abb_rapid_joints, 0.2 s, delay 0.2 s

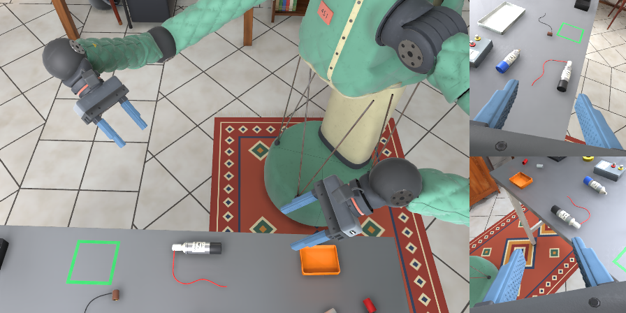R joints 62 16 -36 88 -82 95 -50, 809 53 241, -24 76 -60, 93 35 7, 57. L joints -10 78 23 134 -109 53 20, 638 429 225, 77 -31 -56, -39 -92 -3, 69. Torso joints 567. Camera 899 626 933, -30 -47 -83, -84 55 -1
T_ROB_R: MoveAbsJ [61.7,16.2,-35.8,88.0,-81.7,94.8,-49.9], vmax, fine, tool0;
T_ROB_R: g_MoveTo 57.0;
T_ROB_L: MoveAbsJ [-10.4,78.3,23.0,134.1,-109.4,53.5,20.3], vmax, fine, tool0;
T_ROB_L: g_MoveTo 69.0;
Set_torso [567.4];

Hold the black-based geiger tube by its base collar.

T_ROB_R: MoveAbsJ [65.1,12.6,-39.7,81.1,-84.0,97.5,-56.6], vmax, fine, tool0;
T_ROB_R: g_MoveTo 50.0;
T_ROB_L: MoveAbsJ [-4.5,91.2,8.6,132.7,-109.0,44.1,26.5], vmax, fine, tool0;
T_ROB_L: g_MoveTo 63.0;
Set_torso [571.5];
